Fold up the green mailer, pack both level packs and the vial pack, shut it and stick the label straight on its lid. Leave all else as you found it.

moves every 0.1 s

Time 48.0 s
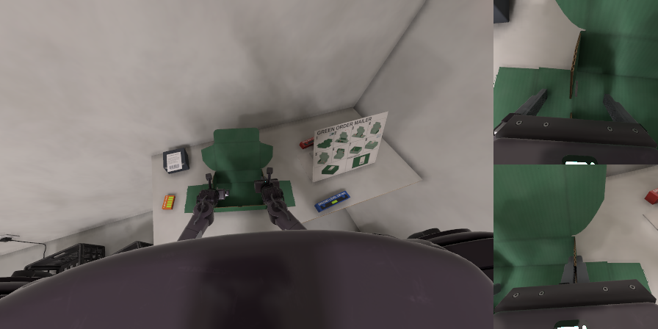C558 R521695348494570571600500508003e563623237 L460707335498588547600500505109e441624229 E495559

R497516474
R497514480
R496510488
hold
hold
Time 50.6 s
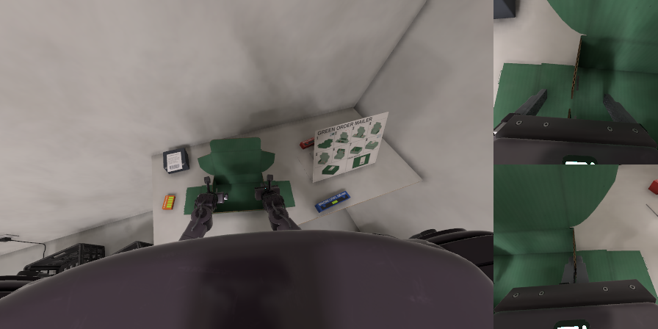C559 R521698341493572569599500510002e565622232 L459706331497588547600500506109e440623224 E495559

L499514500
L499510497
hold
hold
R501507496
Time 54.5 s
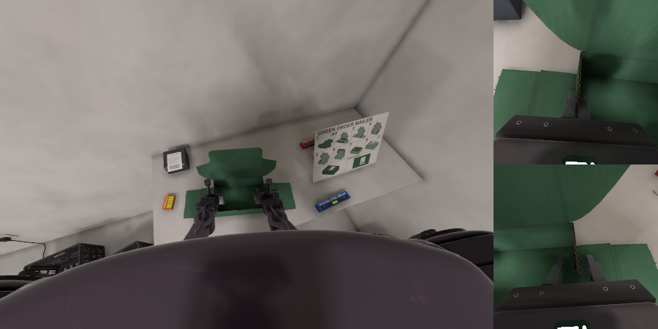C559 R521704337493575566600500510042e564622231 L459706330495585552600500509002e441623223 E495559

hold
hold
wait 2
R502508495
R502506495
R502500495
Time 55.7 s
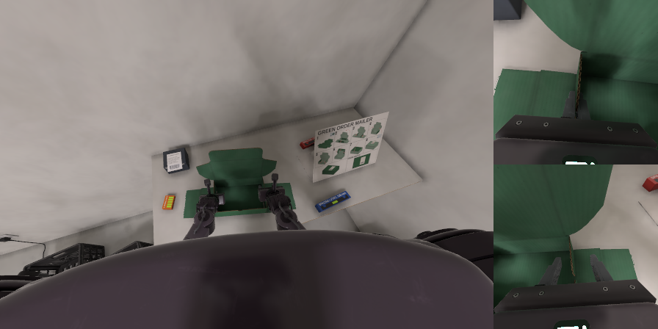C559 R526689335491577563599503511055e570620225 L459706330495585552600500509002e441623222 E495559

R538469500488498505500
R540479501486498505500
R540484501486498505500e479506501 L499501499501500499500
R537486500487499505500 L499501499501500496500
R534488498487499505500 L499501499501500493500
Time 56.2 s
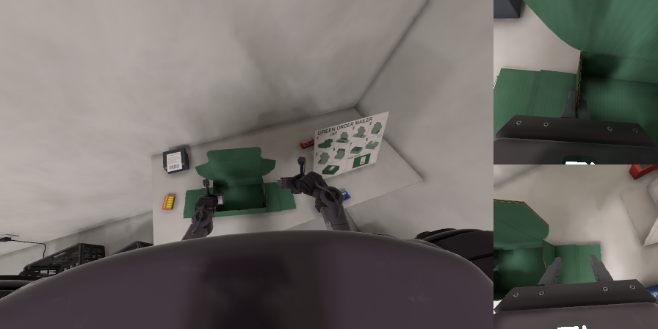C559 R547678335481589542598515511055e566620224 L459706330498585553600496509002e440623222 E495559

R533489498488498505500 L499501500502500491500
R541499500490498506500 L498501500502500489500
R550510502492499508500 L498501500502499488500
R544526503495500508500 L499501499502499491500
R530542502498500506500
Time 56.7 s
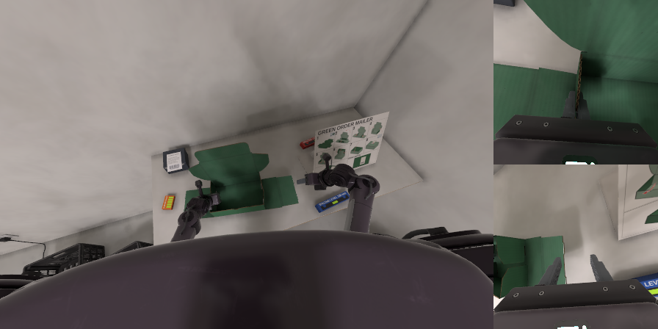C559 R570684335469591529595529510055e562623244 L458706330512583554597480509002e440622219 E495559

R509546499
R490539497500500500500
R480516496
R479490496
R478477497
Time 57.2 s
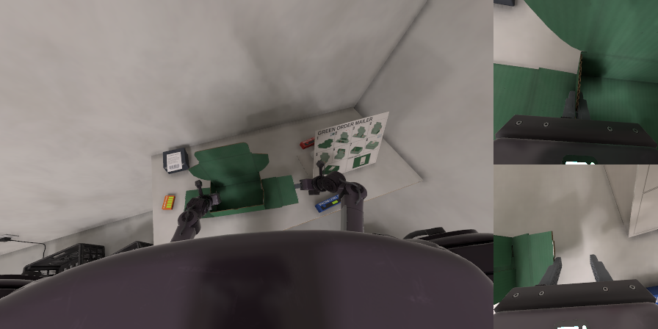C559 R565693335468590529595530509054e563623242 L458706330512583554598480509002e441622219 E495559

R475476497
R469479496
R464482495500499501500
R461485495499499505500
R461487495498499510500e476500509
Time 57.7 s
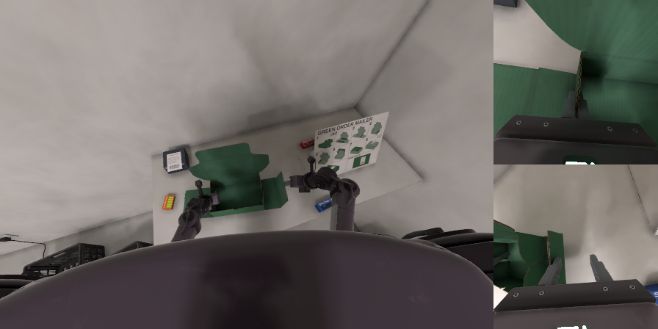C559 R549682333464589529593535509055e554624239 L458706330511584554598481510002e441622219 E495559

R462491495498499515500e480500512
R463495496498500518500e496500509
R464499495498500519500e509501504
R466501495498500518500e514501501
R468500495e511500494
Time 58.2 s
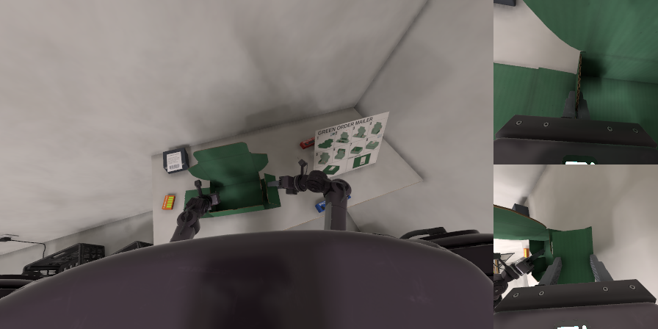C559 R530681331439574526578562507056e552624242 L458706330512584554598480510002e440622219 E495559

R470497496500500501500e507499487
R469498495501499491500e498499481
R471500496502499482500e493498477
R474502497503500478500e501497477
R478504497503500478500e519498485
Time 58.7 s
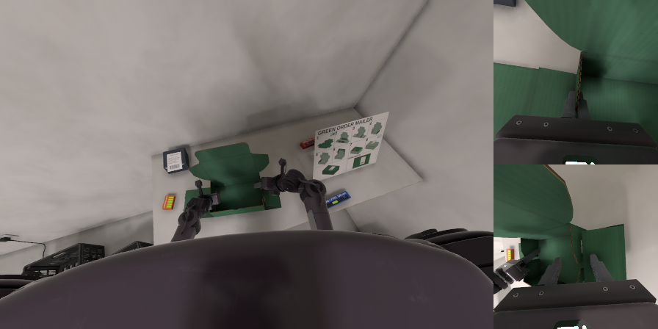C559 R516681330460587528592539509056e554623233 L458706330512584554598480510002e441622219 E495559

R487511496502500483500e529499497 L502502499501500501500
R498517497502500488500e529499505 L502502499501500504500
R504521499502500490500 L502502499500500506500
R505523499502499489500 L502502499500500506500
R505525499501499489500 L502502499500500506500
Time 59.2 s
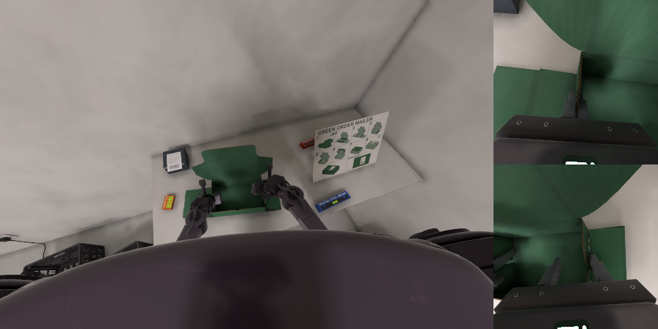C559 R515691329482594530598516511055e568622235 L458706330502585553599491510002e441622220 E495559

R505526499501500490500 L502502499500500506500
R503525499502500490500 L502502499500500505500
R503524499502500490500 L502502499500500503500
R503516499501500493500 L501502499500500501500
R501506499
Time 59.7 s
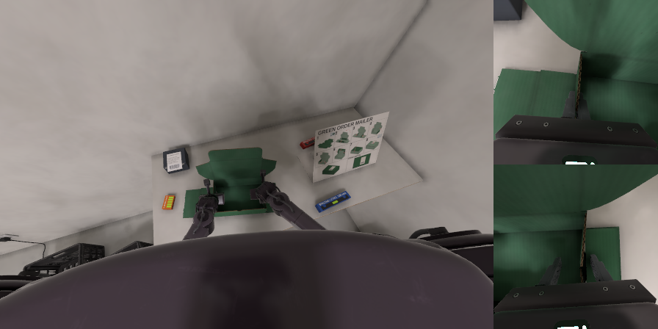C559 R517703329497595532599500511055e573622245 L459706330495585553600500509002e441623222 E495559

hold
L501502499
R500500499500500500460
R501500504501500500460
R502501510501500501460
R505504510501500501460
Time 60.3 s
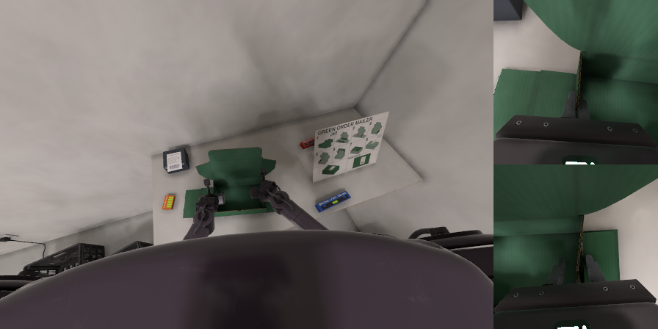C559 R518703332496594533599500511032e573622247 L459706330495585553600500509002e441623222 E495559

R508508505501500501461
R509508501
R509507500
R509507500
hold
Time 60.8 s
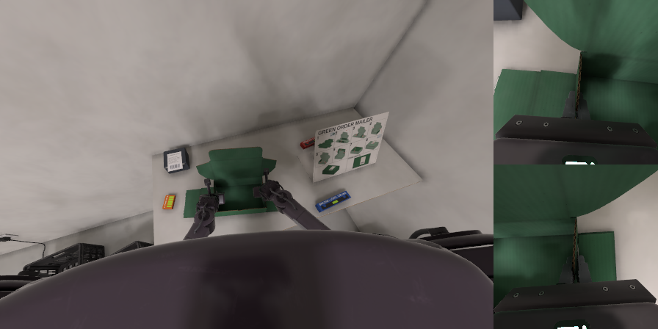C558 R521704333496594534599500511004e574622247 L459706331495585552600500510002e442623223 E495559

hold
R503507500
R502507500499499500500
hold
hold
R500500500500500500500
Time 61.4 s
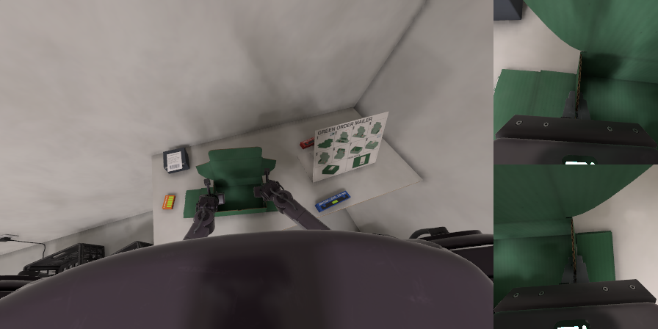C558 R521704334497594535600500510002e574621247 L459706331495585552600500510002e441623223 E495559

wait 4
R500499499500500500500
hold
hold
hold
R500500499500500500524
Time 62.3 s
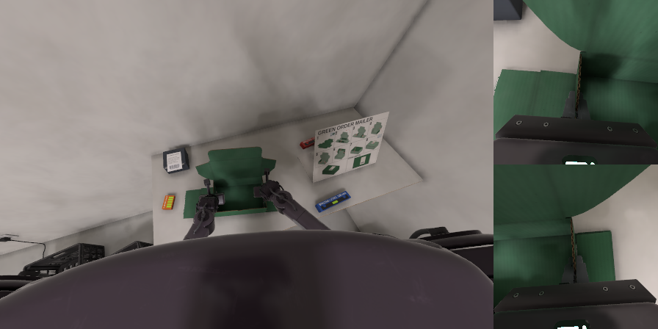C559 R521704333497594535600500509002e574621246 L459706330495585552600500510002e441623222 E495559

hold
hold
hold
hold
R500500500
hold
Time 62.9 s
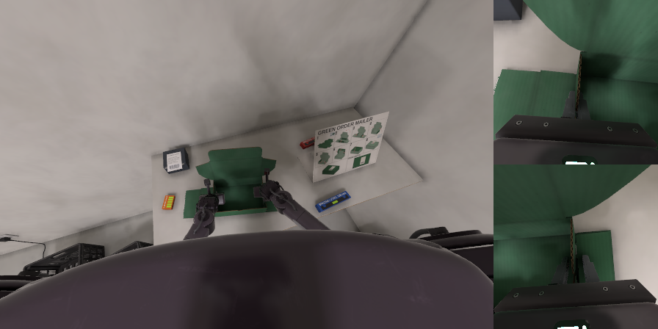C559 R521704333497594535600500509026e574621246 L459706330495585552600500510002e441623222 E495559

R500495499499498500500
R501489499
R501479499
R500469499
R500463500
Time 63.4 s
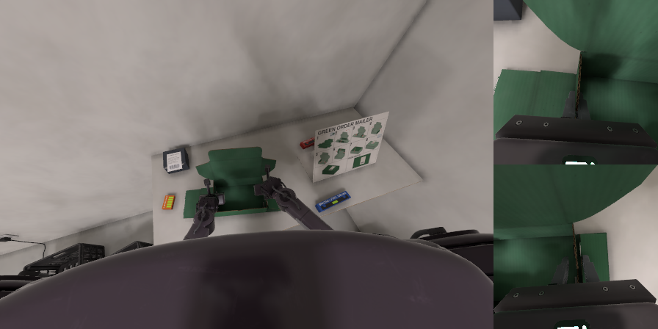C559 R521695333497594534599500511026e576621244 L459706330495585552600500510002e441623222 E495559

R500462500
R500467500
R499475500
R499485499
hold
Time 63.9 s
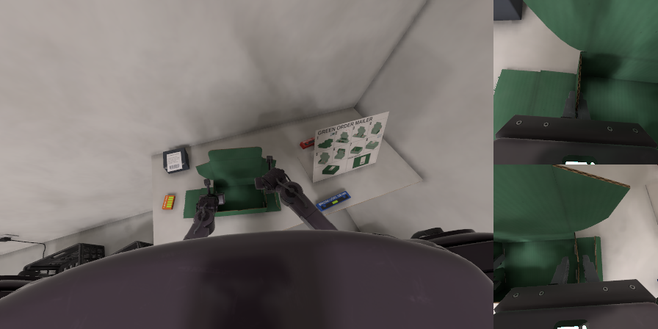C559 R521680333497594534599500511026e576621241 L459706330495585552600500510002e441623222 E495559

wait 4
R500499499
hold
hold
hold
Re504499504
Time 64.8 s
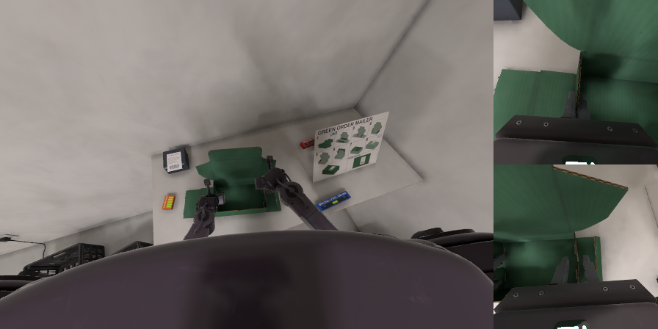C559 R522679333497594534599500511026e576621241 L459706330495585552600500510002e441623222 E495559

Re509498509
Re512497512
Re512496513
R500499499500500501529e511495514
Re508496511
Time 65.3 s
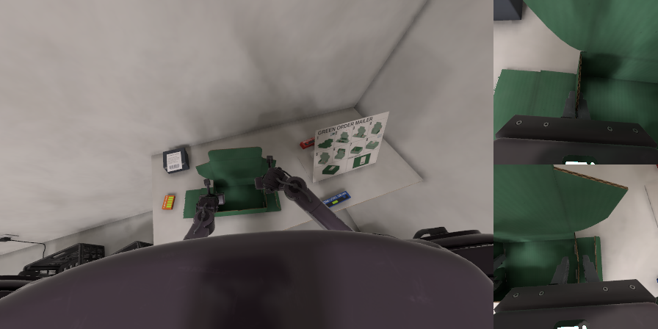C559 R522679333496594534599500510026e582619247 L459706330495585552600500510002e441623222 E495559

hold
hold
hold
hold
hold
R500499499
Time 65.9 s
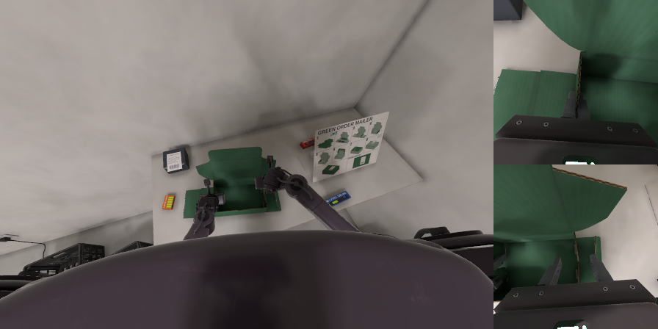C559 R522679333496594534599501510055e583618248 L459706330495585552600500510002e441623222 E495559

R500498499
R499494500
R499488500
R506485498500500501500
R517486496499500503500
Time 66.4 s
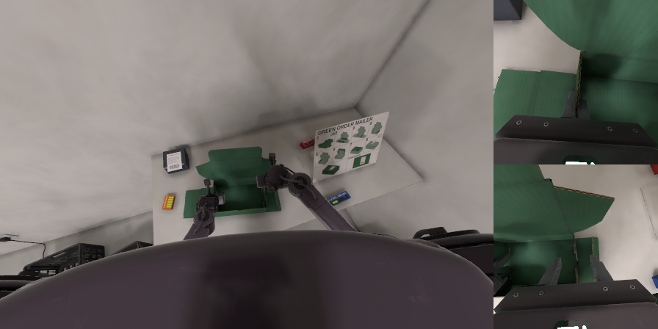C559 R524674332495594534599502510055e581619245 L459706330495585552600500510002e441623222 E495559

R531488497499501507500e487504470
R543488500499502511500e479505472
R550493500499502512500e475505481 L500502499501500496500
R552500500499502512500e483504494 L499501499501500491500
R546513500498501511500e499501501 L499501499502500487500
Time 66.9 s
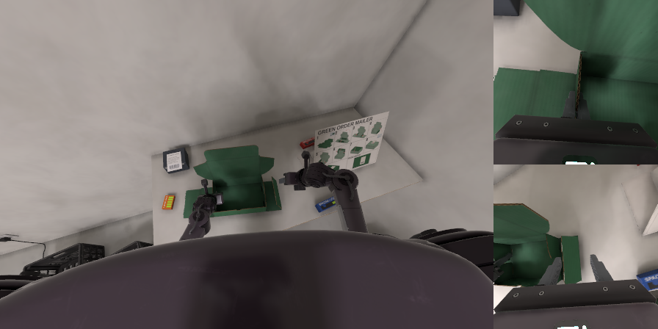C559 R548671332476591533597523507055e571621234 L459706330502585553599491509002e441623221 E495559

R536529501498501510500 L498501499502500486500
R523543501499501507500 L499501499501500489500
R510550500
R496546498
R482535497
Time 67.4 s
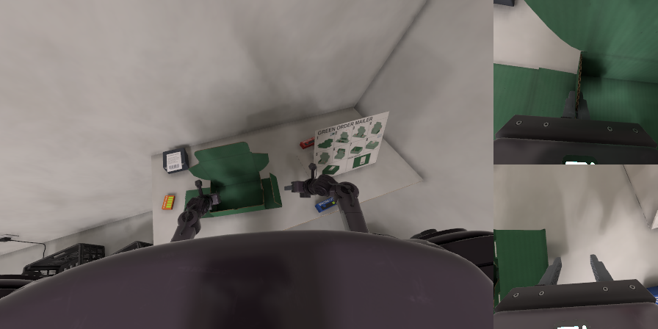C559 R554695332468589531595532506055e574621234 L458706330512583554598480509002e441622219 E495559

R481521498
R490508498
hold
hold
R499499500
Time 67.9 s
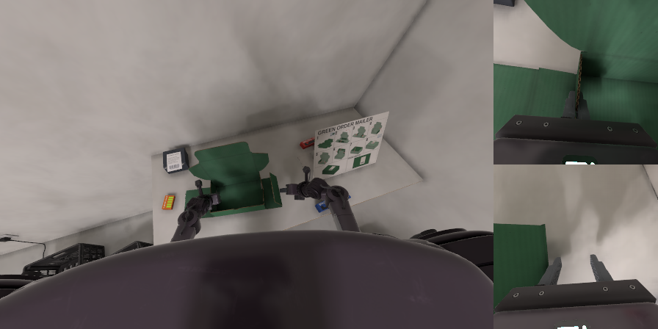C559 R551698331469590532595531506055e572621233 L458706330512583554597480509002e441622219 E495559

R492495499
R485489498
R485483498
R486478498
R480474497
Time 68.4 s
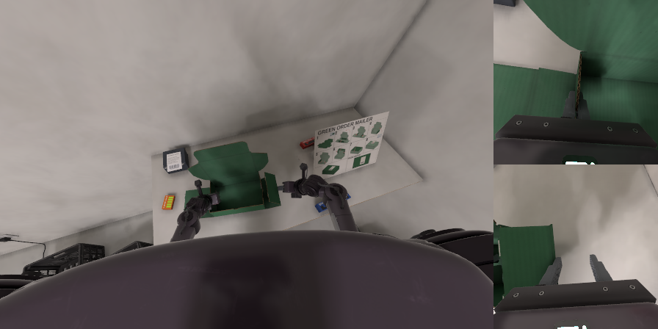C559 R545690331469590532595530506054e570621232 L458706330512583554597480510002e441622219 E495559

R476474497
R481484498
hold
R497499499
hold
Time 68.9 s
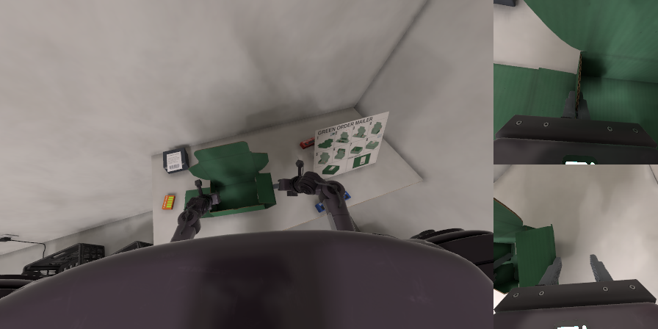C559 R539684331469590532595531506055e568622231 L458706331512584554597480510002e441622219 E495559

hold
R486495498
R474490497
R471493497
R474497498500500501500
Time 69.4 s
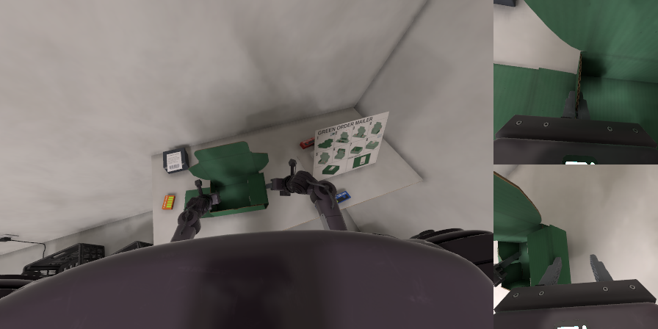C559 R530682330469590532595531506055e565622230 L458706331512584554598480510002e441622219 E495559

R482494498500500506500
R491489499500500511500
R495487499499500515500
R493489499499500515500e484503510 L501502498
R481494497499500507500e485501502
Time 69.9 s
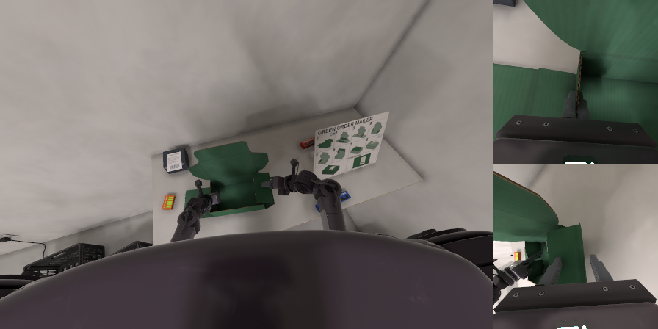C559 R524677330451581531586550505055e558623232 L458705330512584554597480510002e441622219 E495559

R469499497500500496500
R469503498501499486500
R477506497502500481500
R489513497502500484500 L501502498500500502500
R499519497501500488500 L502502498500500505500
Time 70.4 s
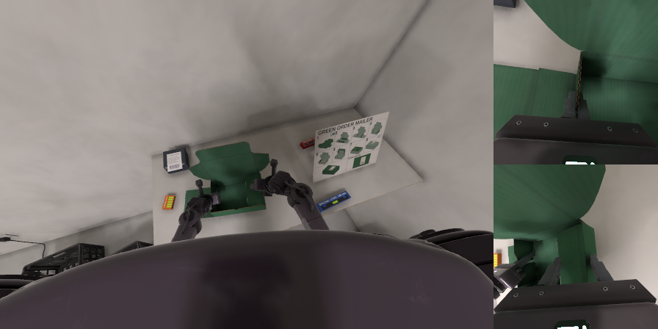C559 R513681329472591532596527507056e563622231 L458706331510584553598483509002e441622220 E495559

R504523499501500490500 L502502499500500507500
R504525498501500490500 L502502499500500506500
R503526498501500490500 L502502499500500506500
R502527498501500490500 L502502499500500505500
R501527498500499490500 L502502498500500504500
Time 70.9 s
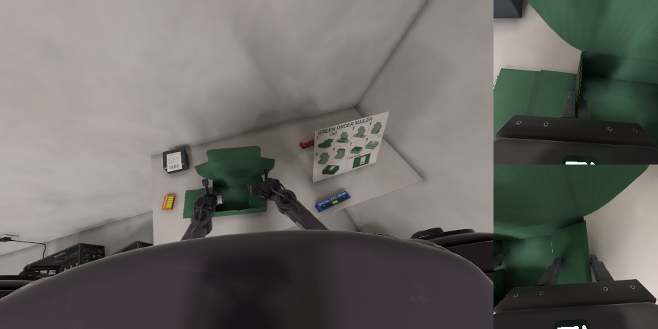C559 R515694329491594534599508507056e574621241 L458706330496585552599498510002e440623221 E495559

R501524498500499490500 L502502498500501503500
R500515499501500494500
R500506499500500498497
R500501499500500500509
hold
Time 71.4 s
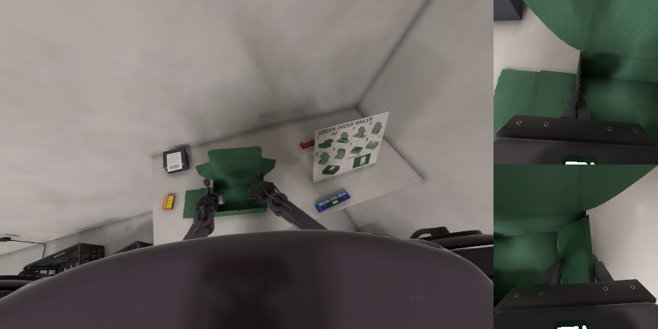C559 R515699329498594534600500507056e575621246 L459706330495585552600500509002e441623222 E495559

hold
R500500499500500500490
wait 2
R502506500
R504512501
R505514500500499501460
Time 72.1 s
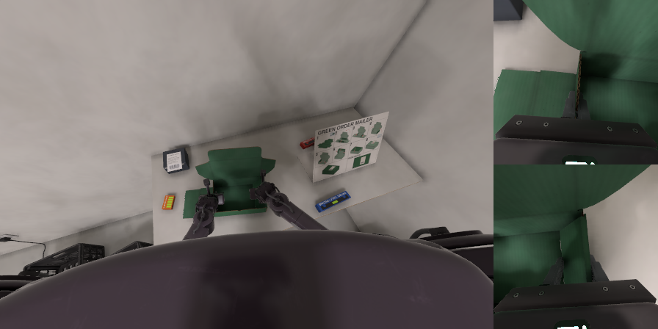C559 R516702329498594534600500507046e574621247 L458706330495585552600500510002e441623222 E495559

R509512501500500500490
R507508500500500500490 L502502499
R506506499500500500490
R506506499500500499490
R505506499500500499490
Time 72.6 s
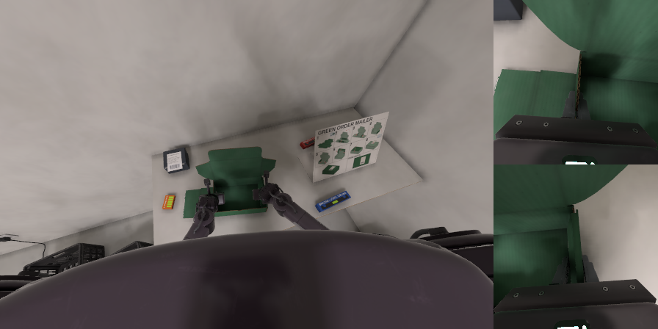C559 R520705330496594534600501508022e575621246 L459706331495585552600500510002e441623223 E495559

R504502501500501499490
R503502501500501498490
R502502501501500498491
R502502501501500498491
hold
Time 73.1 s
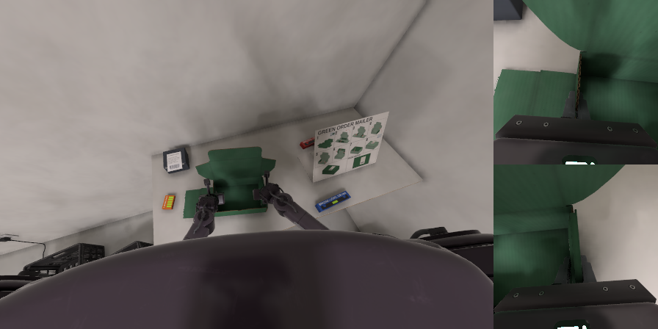C559 R520705330496594534600502508019e575621246 L459706331495585552600500510002e441623223 E495559

hold
hold
hold
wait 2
R502501500
hold
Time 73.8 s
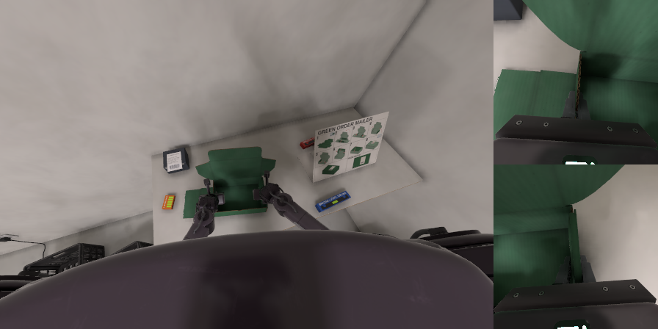C559 R520705330496594534600502508017e575621245 L459706330495585552600500510002e441623222 E495559

hold
R502502500
hold
hold
L500500500500500500500
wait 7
L500500499500500500510
hold
hold
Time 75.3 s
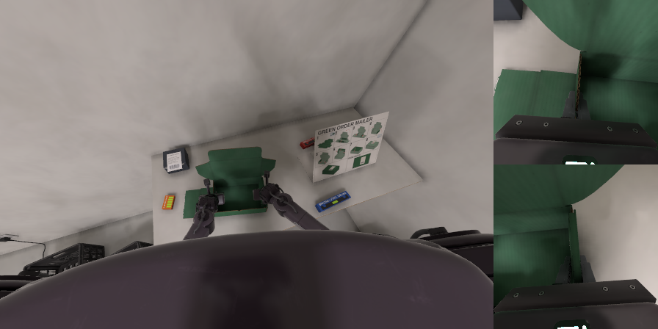C559 R520705330496594534600502508017e575621245 L459706330495585552600500510002e441623222 E495559

hold
hold
L500500500
hold
R501503500
R501505500
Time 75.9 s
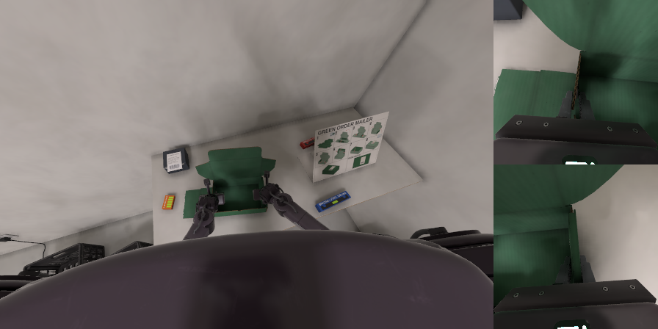C559 R520705330496594534600501508017e575621245 L459706330495585552600500510012e441623222 E495559

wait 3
R501504500
hold
hold
R501502500
R501500500
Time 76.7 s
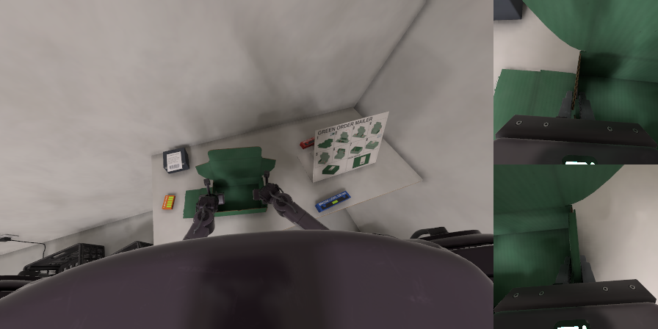C559 R520705330496594534600501507016e575621246 L459706330495585552600500510012e441623222 E495559

R501499500
hold
R501498499
R501498499500500499490
hold
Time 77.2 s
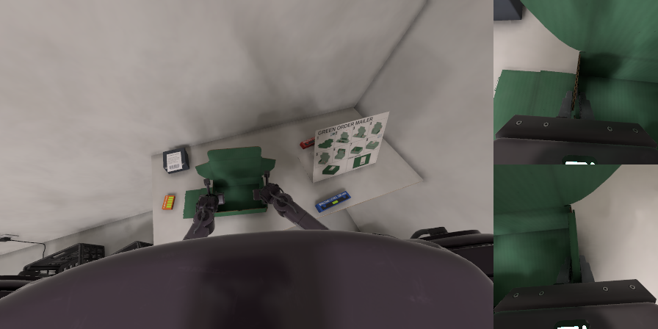C559 R521704329497594534600501508014e576621245 L459706330495585552600500510012e441623222 E495559

R501500500
hold
hold
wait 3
R499499499500501500504
hold
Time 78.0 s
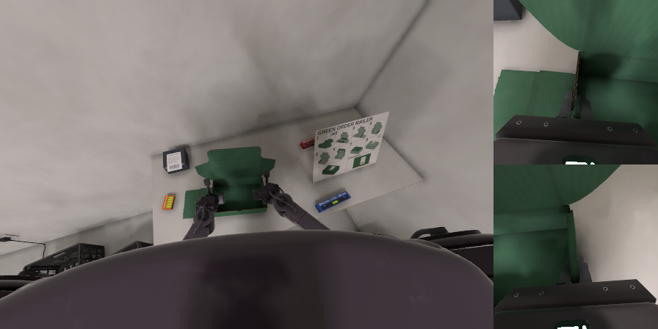C559 R521705330498594534600500508009e576621245 L459706330495585552600500510012e441623222 E495559

hold
R499500501508500501507
R498501503514500502500
R499504502511501501507
R500508499
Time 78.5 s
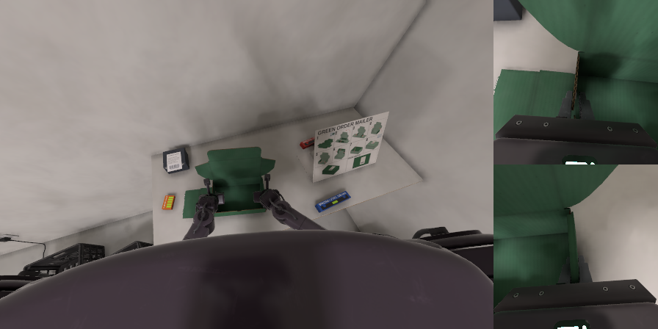C559 R520705331496589546600500508010e579620246 L459706330495585552600500510012e441623222 E495559

R500510498
R500512498500500500507
R500513498
R500513498
R500514498
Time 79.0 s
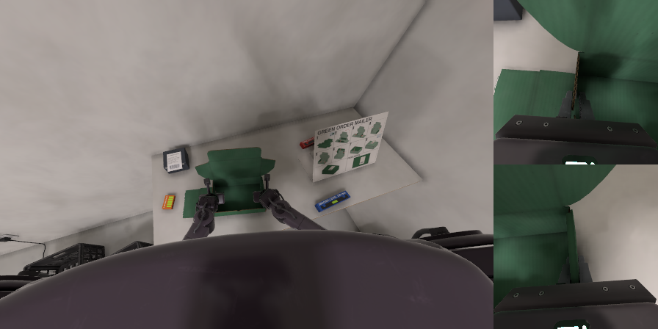C558 R520706332497589545600500507010e578620247 L459706331495585552600500510012e441623223 E495559

R500512499
R500508499
R500504499
R500503499
hold
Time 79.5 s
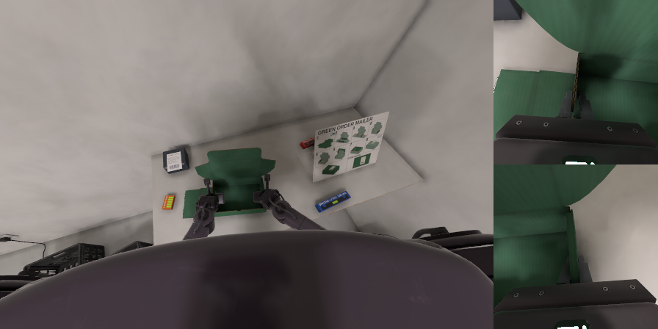C559 R521706331496589545600500507010e578620246 L459706330495586552600500510012e441623222 E495559

hold
R500503499502500500490 L500500499501500500500e491500501
Le476499506
Le467498510
L499500499501500500500e466497513
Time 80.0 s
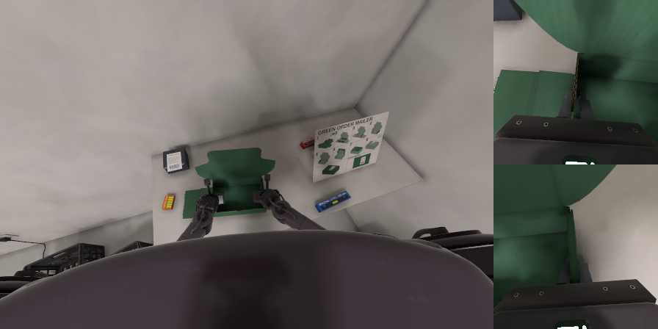C559 R521706331496589545600500507009e579620246 L459705330495585552600500510012e432623225 E495559

Le467495516
Le468494518
Le471493520
Le473492521
Le475490522
